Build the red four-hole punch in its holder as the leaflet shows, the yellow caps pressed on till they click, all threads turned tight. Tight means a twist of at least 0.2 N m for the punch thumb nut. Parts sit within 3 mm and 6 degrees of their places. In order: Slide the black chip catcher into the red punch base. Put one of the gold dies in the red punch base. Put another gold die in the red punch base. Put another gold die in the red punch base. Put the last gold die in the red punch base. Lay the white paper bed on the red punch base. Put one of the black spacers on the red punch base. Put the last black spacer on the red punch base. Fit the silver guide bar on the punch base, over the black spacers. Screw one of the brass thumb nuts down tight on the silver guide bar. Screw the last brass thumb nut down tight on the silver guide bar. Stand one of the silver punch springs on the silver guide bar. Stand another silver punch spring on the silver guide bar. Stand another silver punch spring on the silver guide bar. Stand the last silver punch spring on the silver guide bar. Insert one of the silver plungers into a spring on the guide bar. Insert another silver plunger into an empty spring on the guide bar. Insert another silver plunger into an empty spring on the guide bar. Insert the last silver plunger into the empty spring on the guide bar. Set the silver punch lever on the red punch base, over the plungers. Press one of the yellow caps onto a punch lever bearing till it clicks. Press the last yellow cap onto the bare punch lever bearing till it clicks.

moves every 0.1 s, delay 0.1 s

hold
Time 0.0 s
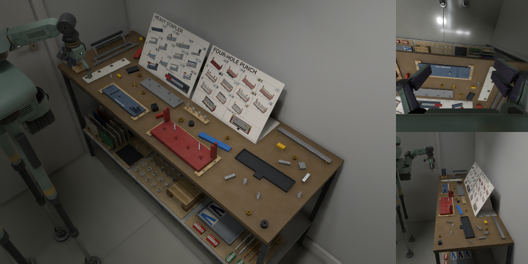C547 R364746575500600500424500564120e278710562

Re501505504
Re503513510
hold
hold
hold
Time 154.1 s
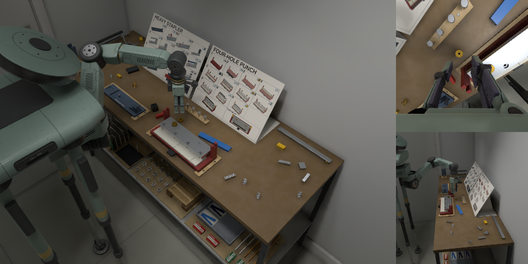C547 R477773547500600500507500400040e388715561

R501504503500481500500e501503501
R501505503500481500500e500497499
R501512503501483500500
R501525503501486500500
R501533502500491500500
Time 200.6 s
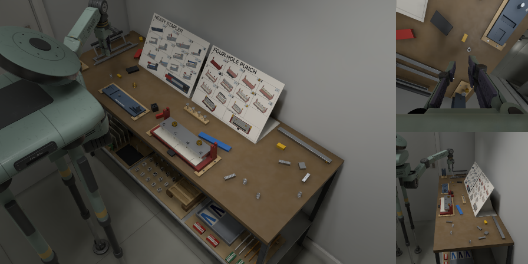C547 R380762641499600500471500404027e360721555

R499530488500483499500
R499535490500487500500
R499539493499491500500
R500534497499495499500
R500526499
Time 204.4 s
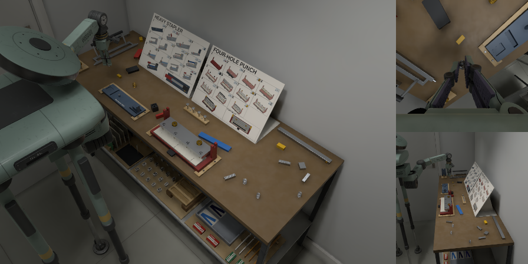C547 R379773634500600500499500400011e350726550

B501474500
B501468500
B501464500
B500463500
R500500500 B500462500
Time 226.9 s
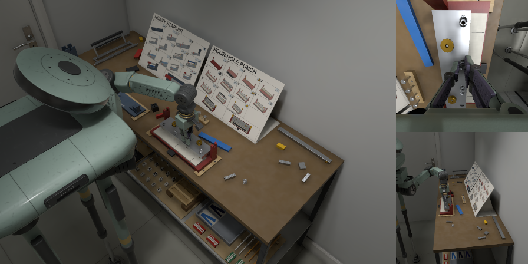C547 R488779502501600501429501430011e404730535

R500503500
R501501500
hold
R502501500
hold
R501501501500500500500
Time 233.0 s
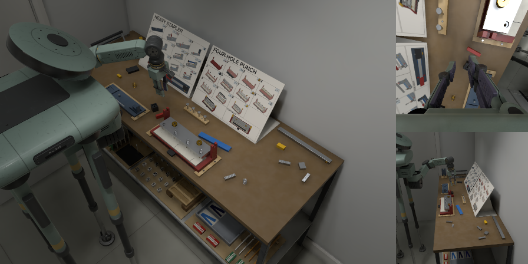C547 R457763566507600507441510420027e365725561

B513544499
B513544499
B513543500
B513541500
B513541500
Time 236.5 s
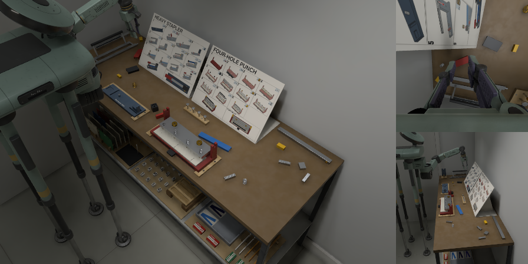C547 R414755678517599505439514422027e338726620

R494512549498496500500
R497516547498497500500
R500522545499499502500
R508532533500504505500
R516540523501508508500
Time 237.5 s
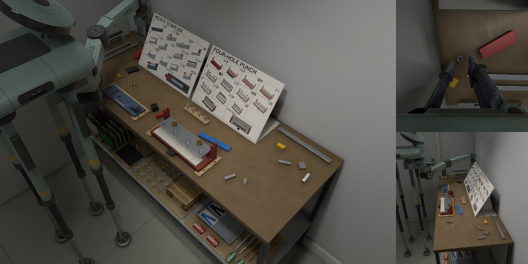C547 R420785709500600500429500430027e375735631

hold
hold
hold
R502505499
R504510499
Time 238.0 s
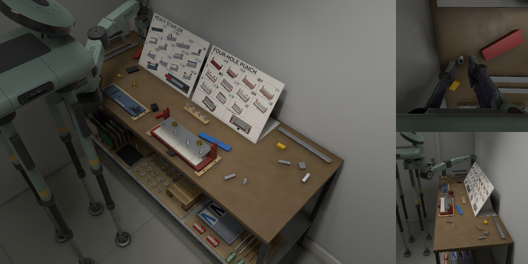C547 R420787709500600500429500430027e375737632

R503513499
R501511500
R500507500
hold
hold
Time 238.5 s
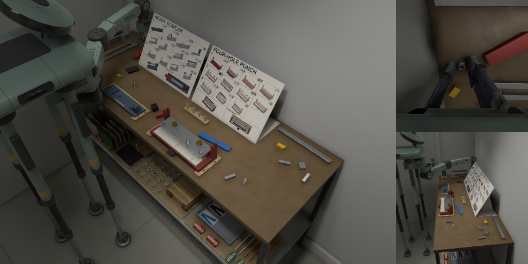C547 R422793709500600500428500430027e375739632

R499500500500500500473
hold
R500500500
hold
hold
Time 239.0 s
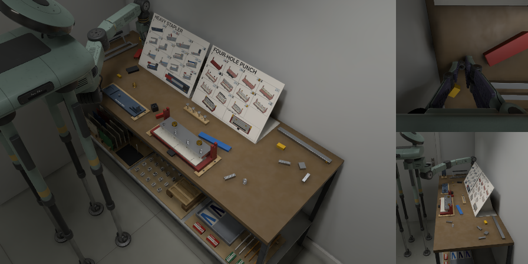C547 R421793709500600500429500430011e375739632

hold
hold
hold
R500487500
R498473500
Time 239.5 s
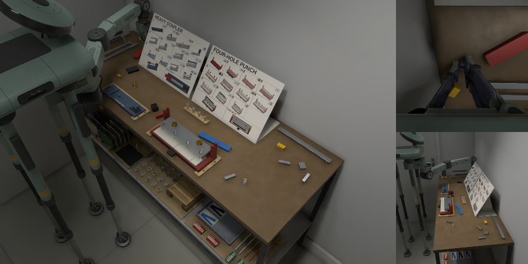C547 R421792709500600500429500430011e375739632

R491462498501504497500
R483458495503508495500
R473458493505511493500
R469459490506513491500
R469462486506513490500
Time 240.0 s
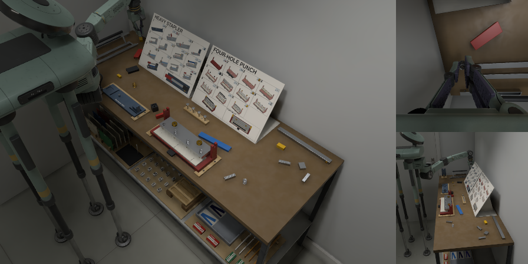C547 R412771707508599506421511440011e363731629

R474465479506511491500
R487474467504505494500
R500482456502499496500
R510490451501494498500e470503484
R514495450500492499500e479502488
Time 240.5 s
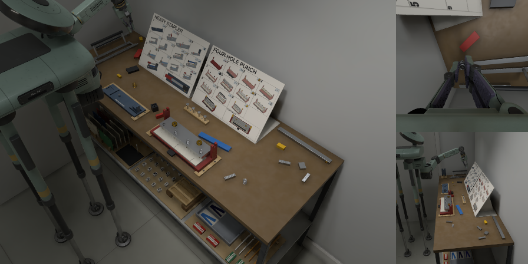C547 R405756689521597515418526450011e336728619

R516497449499492499500e483496488
R516496450499492499500e487492489
R516495449499491499500e489492490
R516496449500491500500
R516496449500491500500
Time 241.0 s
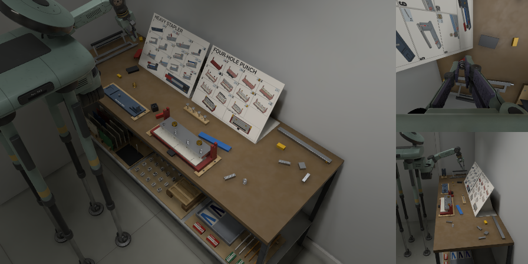C547 R413753662519596519427527437011e326725612

R516496449499491499500
R516496448499491499500
R516496448500491499500
R517497448499492500500
R517498448498494500500
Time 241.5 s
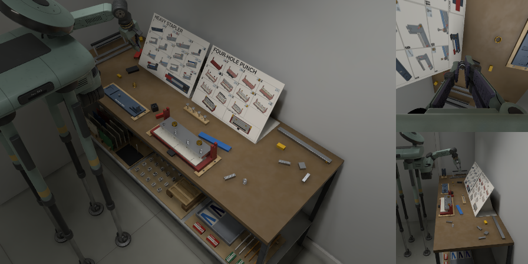C547 R422751634516596524439529426011e325717608

R517501449498497500500
R518504449497500501500
R518505449495501502500e527498517
R518506448495502502500e531500520
R518506450495503502500e536499519
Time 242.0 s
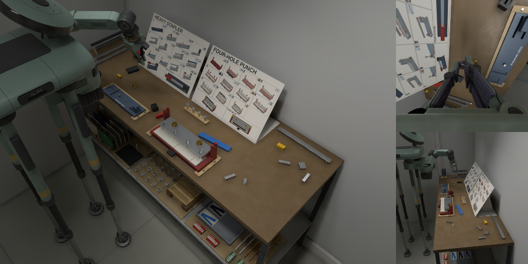C547 R431753606513597520441524423011e334710611

R518506448495503502500e542498519
R518506450495503502500e543495515
R518506450495503502500e549497515
R517506449496502502500e557504517
R518506449496502502500e560503513
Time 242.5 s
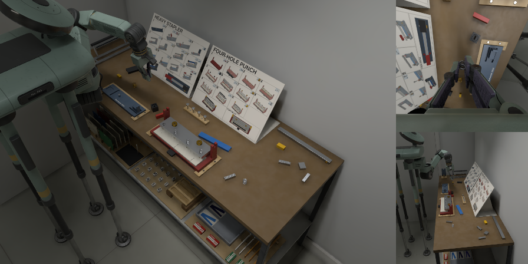C547 R440756578510599512436516425011e357707620

R518506450495503502500e561501506
R518506449495503502500e564503502
R517506450495503502500e566508497
R517506449495503502500e565507491
R518506450496502502500e565509486
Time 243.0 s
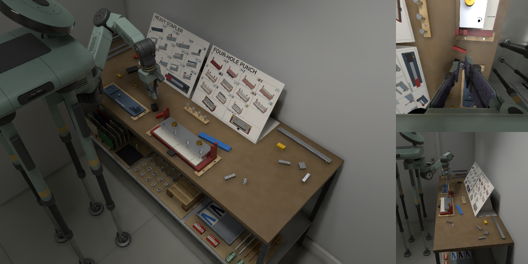C547 R450759551505600505431507428011e392708623

R518509453496502501500e557506482
R519522463497502502500e547508483
R519533476499502502500e543524488
R513534488499501501500e528529496
R505527496e511519500
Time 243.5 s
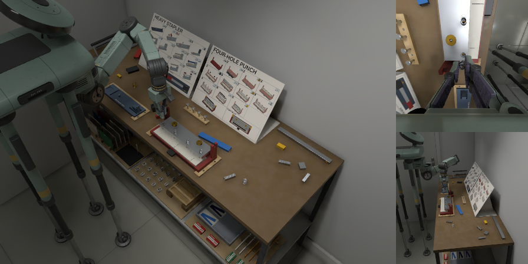C547 R460770531501600501429501430011e423714614

R501514500
hold
hold
hold
R499505500
R499510499501500501500
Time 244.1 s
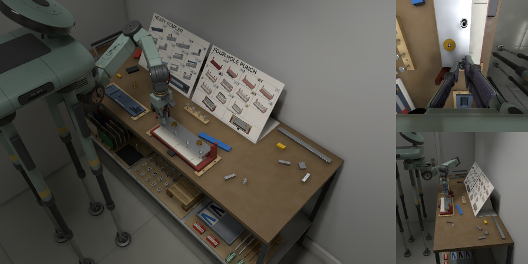C547 R460776531501600500429501430011e425719614

R499511499
R500508500
R500504500
hold
R500502500
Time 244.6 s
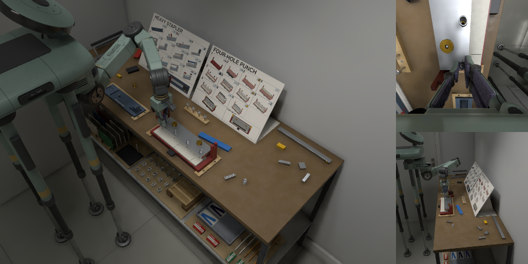C547 R460780530500600501429501430011e427721614

hold
R500502500500500500511
hold
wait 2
R500497500
R500488500
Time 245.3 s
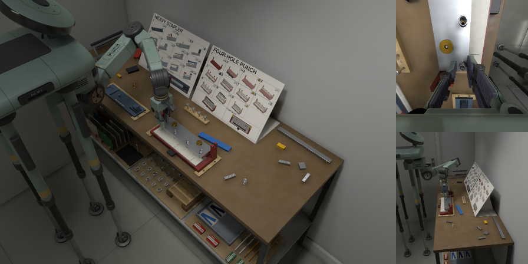C547 R460780530500600501429501430022e427721614

R501478503500500500508
R508472512
R516472523
R523477532
R526485537
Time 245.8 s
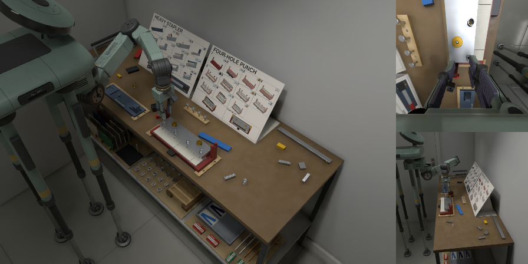C547 R463769536500600501429501430030e422717615

R527495539500500500500
R528504540
R527514538500500500500
R526522537
R523527533
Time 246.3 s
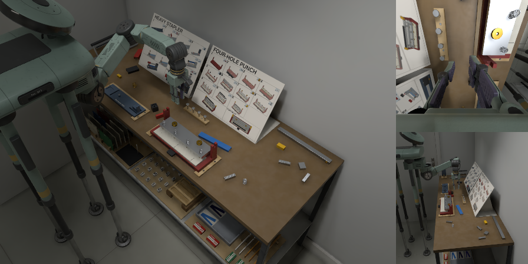C547 R478767556500600500429500430030e416723620

R520529529e498520506
R512527517e500518504
R504523506
R500514500
R500505500
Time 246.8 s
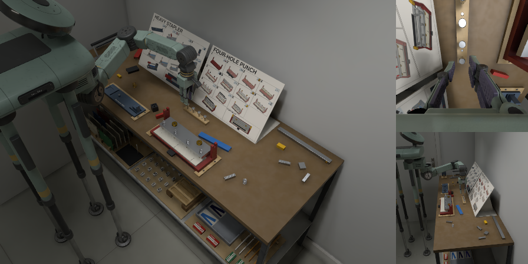C547 R486781568499600500429499430030e415732623

hold
hold
R500505499
R500510499
R500512499
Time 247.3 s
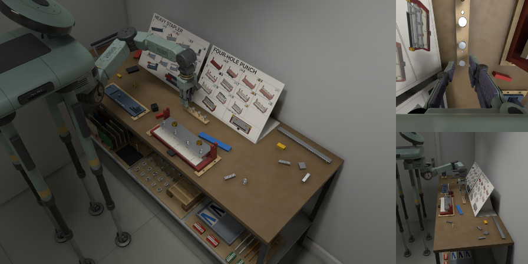C547 R486784568500600500429500430030e415733623

R500510499
hold
R500502500
R500501500500500500470
hold
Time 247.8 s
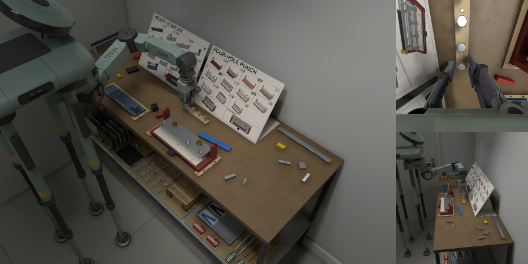C547 R486787568500600500429500430030e415735623

hold
hold
hold
hold
hold
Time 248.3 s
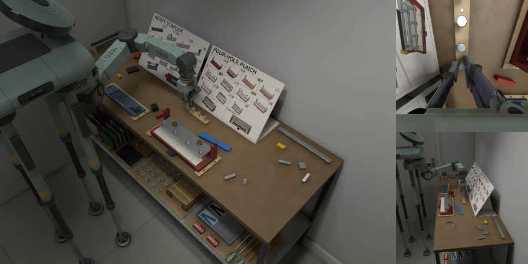C547 R486787568500600500429500430014e415735623

hold
R500486500
R499472500
R497460497
R494454492
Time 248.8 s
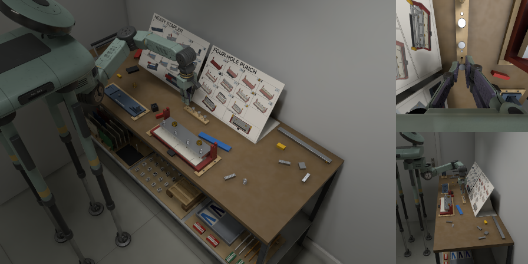C547 R486779568500600500429500430013e415732623

R487455481
R480463470
R475472464
R472478460
R471490458
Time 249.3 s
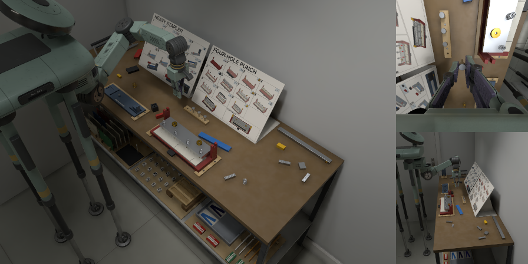C547 R476759554501600501429501430013e416718619

R470500456
R470509457e514495490
R473515461
R482521474
R492522489
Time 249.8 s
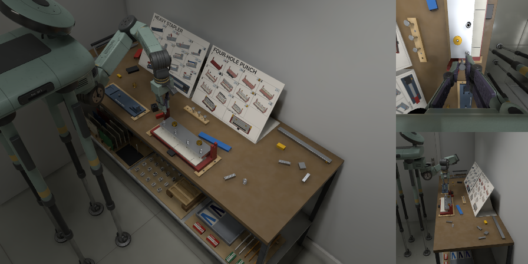C547 R461761532500600501429501430013e422712613

R497515497
hold
hold
hold
R501506499
R501513498499500501500
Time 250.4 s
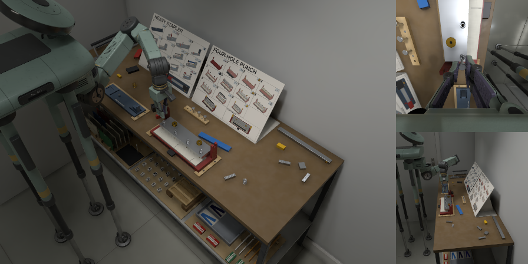C547 R460766530500600500429500430013e424714613

R500516499
R500515500
R500513500
R500511500
R500509500
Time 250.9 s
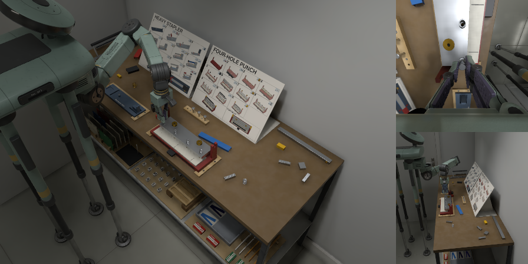C547 R460774530499600499429499430013e425717613

R500507500
R500504500
hold
hold
R500501500500500500511
hold
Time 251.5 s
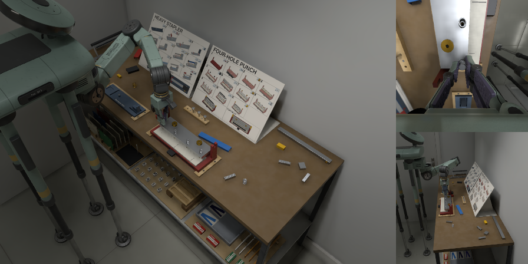C547 R460777530499600499429499430013e425718614

hold
hold
hold
hold
R500494500
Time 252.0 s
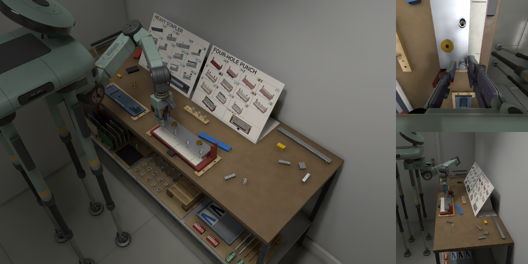C547 R460777530499600499429499430025e425719614

R500483500
R506475506500500500505
R516474515
R525479523
R532485529
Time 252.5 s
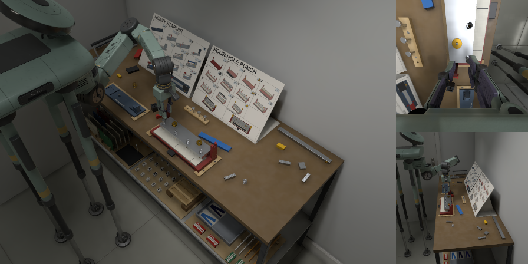C547 R465767534499600499429499430030e423716614

R534494532
R535503533501500499500
R534512532
R532519530
R529525527
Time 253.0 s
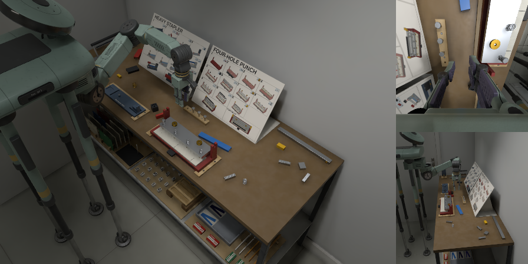C547 R483767552499600499429499430030e422720616

R527529525
R520528518e504518503
R510525508e502515503
R502519501e501510502
R500509500
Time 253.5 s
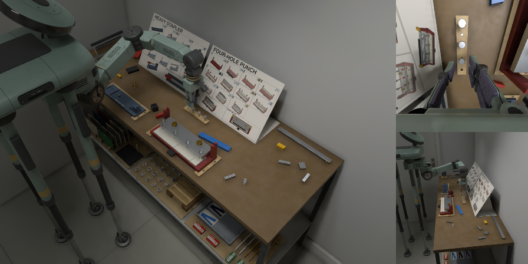C547 R493781561499600499429499430030e424728618

hold
hold
hold
R499505499
R499510499
R500511500
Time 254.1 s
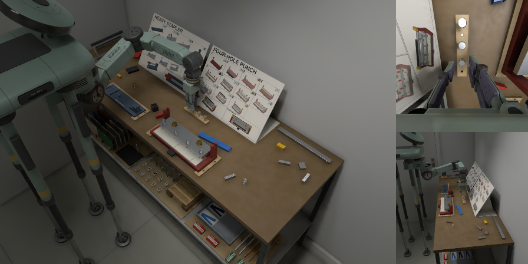C547 R493783561500600500429500430030e424730618

R500510500
R500507500
hold
hold
R500499500501500499470
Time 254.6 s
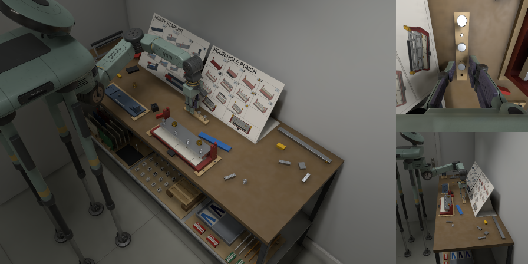C547 R493787561500600500429500430030e424732619

hold
R499500500500500500500
hold
R500500500
hold
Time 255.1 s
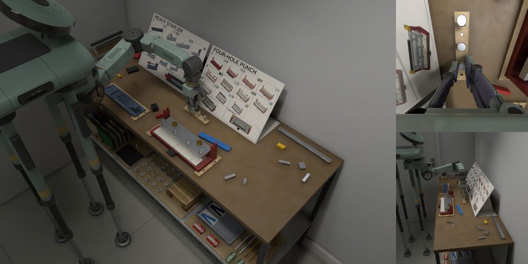C547 R493787561500600500429501430014e424731619

hold
hold
R500488500
R500474499
R498461496
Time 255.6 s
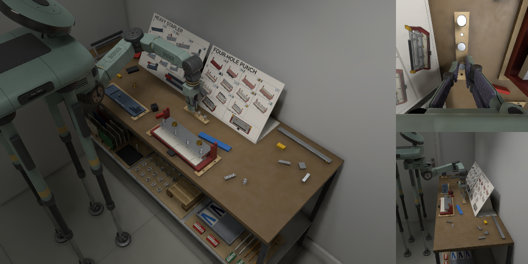C547 R493785561500600500429501430013e423731619

R495456489
R489465474
R483478460
R481488454
R479491452
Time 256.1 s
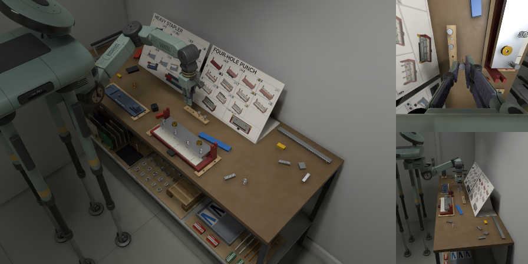C547 R488767550501600501429501430013e426720614

R479492451
R480492452
R480493453
R481496456e519493478
R487506470
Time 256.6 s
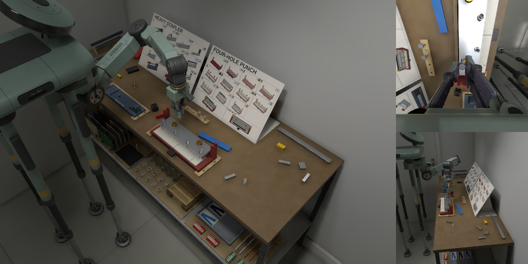C547 R477762524500600501429501430013e435712603

R495516487
R499513497
hold
hold
R500500500
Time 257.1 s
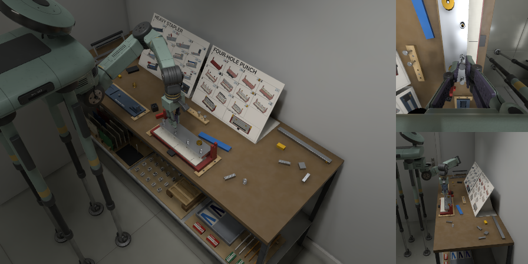C547 R474766516500600500429500430013e440713599

R500502500
R500506500499500501500
R500511500498500502500
R501515500
R500515501
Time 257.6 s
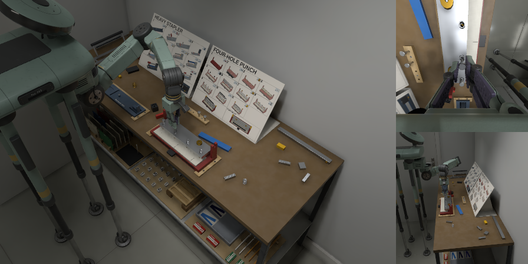C547 R474769516499600499429498430013e440715600

R500513500
R500511500
R500509500
R500508500
hold
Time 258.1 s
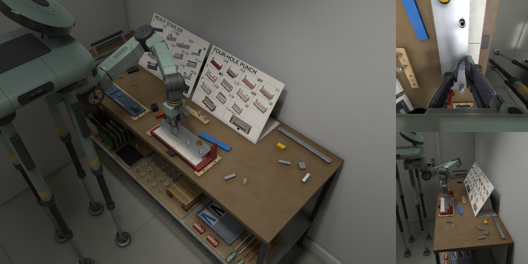C547 R474776516498600499429498430013e441718601

hold
R500501500500500500511
hold
hold
hold
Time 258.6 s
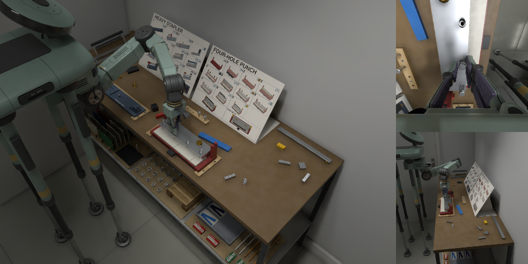C547 R474777516498600499429498430020e441718601

R500499500
R500489501
R502477502500500500505
R514480513
R528490526
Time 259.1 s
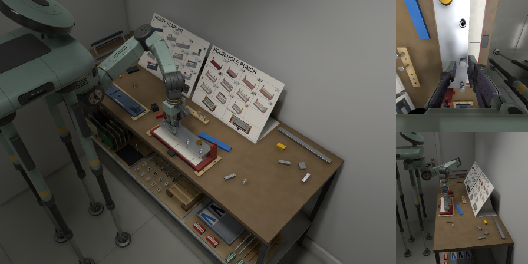C547 R474772516499600499429498430025e440716600

R536501533
R538507535501500499500
R539510536
R539511536
R537512535501500499500
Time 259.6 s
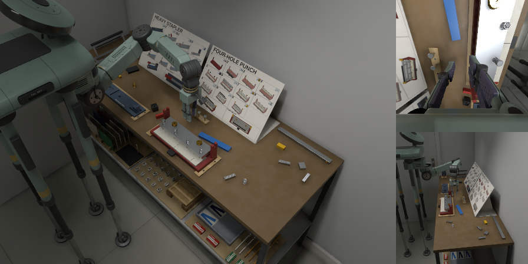C547 R493772533499600499429498430030e438720605

R535514532
R523518521
R510522509
R502516501
hold
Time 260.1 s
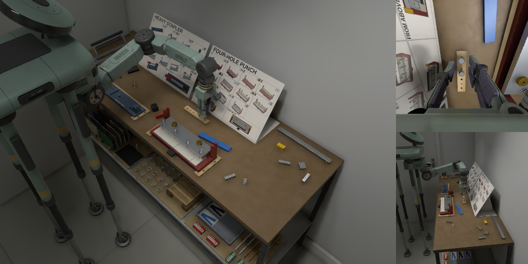C547 R507781547499600499429499430030e439726606

R500500500500500499500
hold
R500501500
R500505499
R500509499
